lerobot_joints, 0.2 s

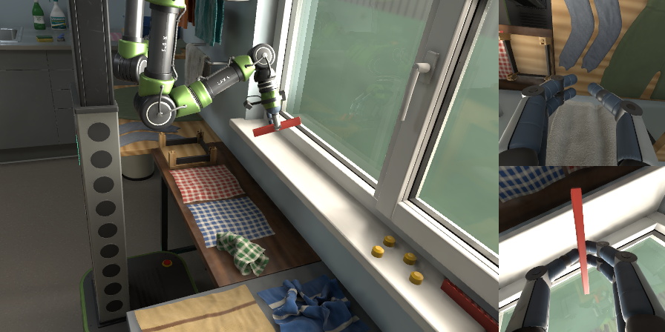R joints -1 -14 134 -25 -105 -77, 423 -225 329, 42 25 -88, 17 93 34, 3, tips 0 -10 144, 12 10 146, -12 10 146. L joints 52 -20 140 -23 -87 -148, 217 469 338, 0 0 -100, 0 100 0, 16, tips 0 18 146, 12 -15 146, -12 -15 146. Torso joints 824. Base. Camera -200 -1259 822, 41 78 -48, 91 -41 10
{"right_j1.pos": -1.3, "right_j2.pos": -14.2, "right_j3.pos": 133.8, "right_j4.pos": -25.1, "right_j5.pos": -105.2, "right_j6.pos": -77.3, "right_grip.pos": 3, "right_thumb_x.pos": 0.0, "right_thumb_y.pos": -10.0, "right_thumb_z.pos": 144.0, "right_index_x.pos": 11.5, "right_index_y.pos": 10.5, "right_index_z.pos": 146.2, "right_middle_x.pos": -11.5, "right_middle_y.pos": 10.5, "right_middle_z.pos": 146.1, "left_j1.pos": 52.5, "left_j2.pos": -19.6, "left_j3.pos": 140.2, "left_j4.pos": -23.0, "left_j5.pos": -87.1, "left_j6.pos": -148.4, "left_grip.pos": 13, "left_thumb_x.pos": 0.0, "left_thumb_y.pos": 17.5, "left_thumb_z.pos": 145.7, "left_index_x.pos": 11.5, "left_index_y.pos": -15.5, "left_index_z.pos": 146.5, "left_middle_x.pos": -11.5, "left_middle_y.pos": -15.5, "left_middle_z.pos": 146.5, "t1.pos": 823.5, "forward.pos": 0.0, "left.pos": 0.0, "turn_left.pos": 0.0}

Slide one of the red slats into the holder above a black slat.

{"right_j1.pos": -8.3, "right_j2.pos": -14.9, "right_j3.pos": 134.1, "right_j4.pos": -25.6, "right_j5.pos": -104.6, "right_j6.pos": -83.2, "right_grip.pos": 0, "right_thumb_x.pos": 0.0, "right_thumb_y.pos": 16.2, "right_thumb_z.pos": 128.0, "right_index_x.pos": 11.5, "right_index_y.pos": -14.4, "right_index_z.pos": 133.2, "right_middle_x.pos": -11.5, "right_middle_y.pos": -14.4, "right_middle_z.pos": 133.1, "left_j1.pos": 52.5, "left_j2.pos": -19.6, "left_j3.pos": 140.2, "left_j4.pos": -23.0, "left_j5.pos": -87.1, "left_j6.pos": -148.4, "left_grip.pos": 12, "left_thumb_x.pos": 0.0, "left_thumb_y.pos": 17.0, "left_thumb_z.pos": 145.0, "left_index_x.pos": 11.5, "left_index_y.pos": -15.6, "left_index_z.pos": 146.5, "left_middle_x.pos": -11.5, "left_middle_y.pos": -15.6, "left_middle_z.pos": 146.5, "t1.pos": 823.5, "forward.pos": 0.0, "left.pos": 0.2, "turn_left.pos": 0.0}
